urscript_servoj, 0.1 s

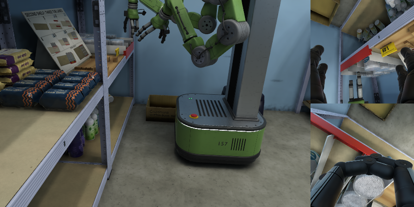R joints 13 -2 94 29 110 152 -21, 532 -329 601, 8 -13 -99, -52 84 -15, 0, tips 18 27 96, 18 -3 120, -18 54 147, -18 -54 147. L joints -41 -22 56 112 131 135 26, 392 -85 610, 45 -44 -78, 80 59 13, 126, tips 18 74 147, 18 -74 147, -18 -74 147, -18 74 147. Torso joints 264. Base. Camera 296 1318 817, 4 -92 -39, -100 -5 3
servoj([0.2266, -0.0335, 1.6422, 0.5018, 1.9189, 2.6508, -0.3687]) # right
rq_move(255) # right
set_thumb([0.018, 0.027, 0.096]) # right
set_index([0.018, -0.003, 0.120]) # right
set_middle([-0.018, 0.054, 0.147]) # right
set_ring([-0.018, -0.054, 0.147]) # right
servoj([-0.7204, -0.3908, 0.9783, 1.9524, 2.2858, 2.3630, 0.4471]) # left
rq_move(0) # left
set_thumb([0.018, 0.074, 0.147]) # left
set_index([0.018, -0.074, 0.147]) # left
set_middle([-0.018, -0.074, 0.147]) # left
set_ring([-0.018, 0.074, 0.147]) # left
set_torso([0.264])
set_base([0.000, 0.000, 0.0000])

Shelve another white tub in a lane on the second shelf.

servoj([0.3067, -0.2888, 1.6810, 0.7786, 1.7929, 2.7041, -0.3585]) # right
set_thumb([0.018, 0.028, 0.099]) # right
set_index([0.018, -0.011, 0.111]) # right
set_ring([-0.018, -0.055, 0.147]) # right
servoj([-0.7205, -0.4251, 1.0216, 1.9233, 2.3083, 2.3279, 0.4705]) # left
set_middle([-0.018, -0.073, 0.147]) # left
set_torso([0.265])
set_base([0.000, 0.000, 0.0001])
